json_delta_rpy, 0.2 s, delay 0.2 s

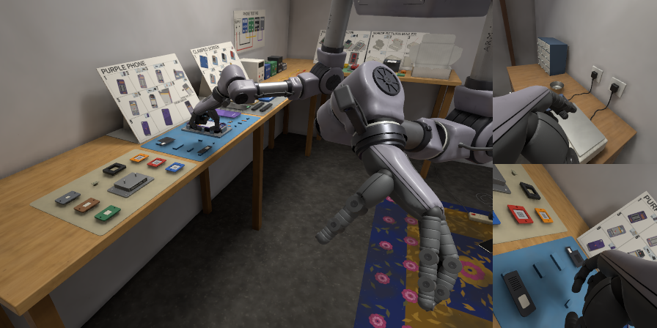R 432 -392 55, -4 -16 -99, 91 -42 3, 15, tips 15 25 109, 23 66 109, 5 44 74, -11 40 66, -27 37 59. L 386 430 206, 60 28 -75, 47 -88 5, 96, tips 15 12 123, 26 -105 124, 5 -106 125, -16 -106 122, -40 -102 103. Base. Camera 586 612 457, -26 -84 -48, -95 30 -1

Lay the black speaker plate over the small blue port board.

{"right": {"position": {"x": 4.4, "y": 16.8, "z": -5.9}, "rotation": {"roll": 2.9, "pitch": -1.5, "yaw": -9.2}, "grip": 0.11, "thumb": {"thumb_x": 0.1, "thumb_y": 1.1, "thumb_z": -0.6}, "index": {"index_x": -0.3, "index_y": -1.7, "index_z": -0.5}}}
